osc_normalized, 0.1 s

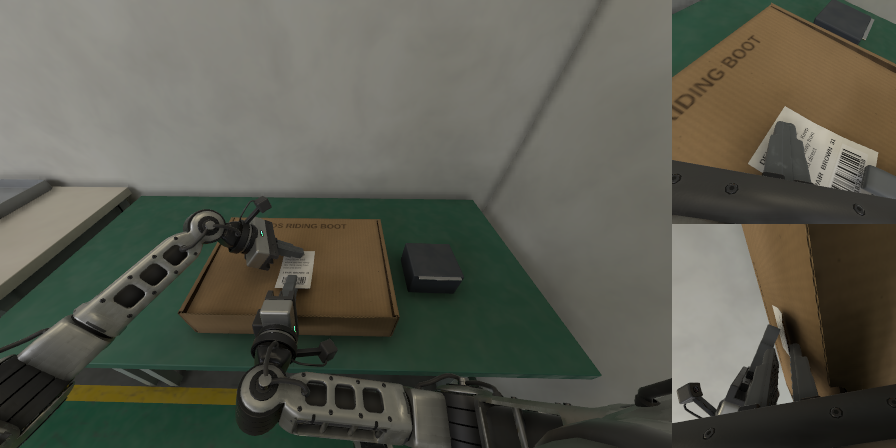R 402 18 109, 94 -22 -24, -24 5 -97, 14. L 492 0 108, 10 -77 -64, -99 -12 -1, 0. Base. Head -12 42. Camera 121 -17 524, 73 -15 -67, -21 -98 0

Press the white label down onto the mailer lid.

[-0.031, 0.000, 0.010, 0.000, 0.000, 0.000, 0.75, 0.000, 0.000, 0.000, 0.000, 0.000, 0.000, 1.00, 0.000, 0.000, 0.000, 0.000, 0.000]
